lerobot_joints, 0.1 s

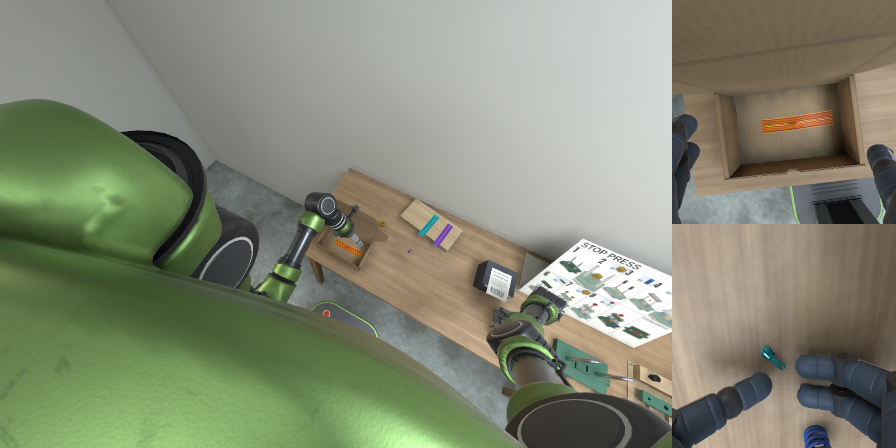R joints 36 27 36 -23 -96 -33, 410 -514 10, 0 0 -100, 100 3 0, 16, tips 0 -17 130, 12 16 131, -12 16 131. L joints 2 -15 119 39 -98 74, 415 164 192, 31 0 -95, -25 -96 -8, 126, tips 0 75 145, 12 -74 147, -12 -74 147. Torso joints 796. Base. Camera 87 28 981, 38 21 -90, 48 -88 0
{"right_j1.pos": 36.0, "right_j2.pos": 27.4, "right_j3.pos": 35.5, "right_j4.pos": -23.4, "right_j5.pos": -96.0, "right_j6.pos": -33.4, "right_grip.pos": 13, "right_thumb_x.pos": 0.0, "right_thumb_y.pos": -16.9, "right_thumb_z.pos": 129.6, "right_index_x.pos": 11.5, "right_index_y.pos": 16.3, "right_index_z.pos": 130.6, "right_middle_x.pos": -11.5, "right_middle_y.pos": 16.0, "right_middle_z.pos": 130.7, "left_j1.pos": 2.4, "left_j2.pos": -14.8, "left_j3.pos": 118.5, "left_j4.pos": 39.0, "left_j5.pos": -97.9, "left_j6.pos": 73.6, "left_grip.pos": 100, "left_thumb_x.pos": 0.0, "left_thumb_y.pos": 74.9, "left_thumb_z.pos": 145.0, "left_index_x.pos": 11.5, "left_index_y.pos": -74.2, "left_index_z.pos": 146.6, "left_middle_x.pos": -11.5, "left_middle_y.pos": -74.1, "left_middle_z.pos": 146.5, "t1.pos": 796.3, "forward.pos": 0.0, "left.pos": 0.0, "turn_left.pos": 0.0}

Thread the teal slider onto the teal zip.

{"right_j1.pos": 35.9, "right_j2.pos": 29.7, "right_j3.pos": 29.7, "right_j4.pos": -23.3, "right_j5.pos": -92.7, "right_j6.pos": -31.9, "right_grip.pos": 13, "right_thumb_x.pos": 0.0, "right_thumb_y.pos": -16.9, "right_thumb_z.pos": 129.7, "right_index_x.pos": 11.5, "right_index_y.pos": 16.2, "right_index_z.pos": 130.9, "right_middle_x.pos": -11.5, "right_middle_y.pos": 16.3, "right_middle_z.pos": 130.9, "left_j1.pos": 2.4, "left_j2.pos": -14.8, "left_j3.pos": 118.5, "left_j4.pos": 39.0, "left_j5.pos": -97.9, "left_j6.pos": 73.6, "left_grip.pos": 100, "left_thumb_x.pos": 0.0, "left_thumb_y.pos": 74.8, "left_thumb_z.pos": 145.1, "left_index_x.pos": 11.5, "left_index_y.pos": -74.3, "left_index_z.pos": 146.2, "left_middle_x.pos": -11.5, "left_middle_y.pos": -74.2, "left_middle_z.pos": 146.1, "t1.pos": 796.3, "forward.pos": 0.1, "left.pos": -0.1, "turn_left.pos": 0.0}
